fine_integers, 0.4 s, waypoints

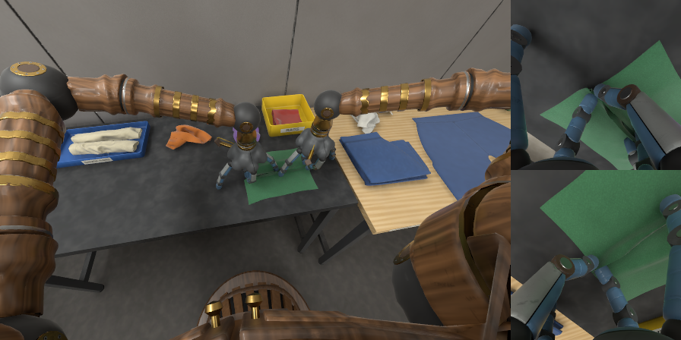R 545 -302 19, 0 0 -100, 98 19 0, 0, tips 0 -8 179, 116 0 177, 0 11 180, -115 0 177. L 529 -60 19, 0 0 -100, 98 19 0, 0, tips 0 10 180, 116 0 177, 0 -10 180, -115 0 177. Base. Head -10 54. Camera 107 -14 650, 58 -10 -81, -17 -99 0
54462,-30209,1882,19957,24253,48,0,0,-795,17883,11567,-18,17731,20,1100,17950,-11529,-6,17662,52865,-5999,1930,-19937,-24212,25,24,0,971,17999,11573,-14,17668,-30,-1013,17971,-11545,6,17734,0,0,0,-1725,9423

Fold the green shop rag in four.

54955,-30294,3882,19968,24251,7,0,0,390,17183,11616,-17,17703,12,-803,16763,-11540,-6,17653,53358,-6085,3930,-19929,-24201,13,0,0,-556,17118,11532,-13,17686,-40,1052,16700,-11583,6,17688,-1,-12,-4,-1721,9423
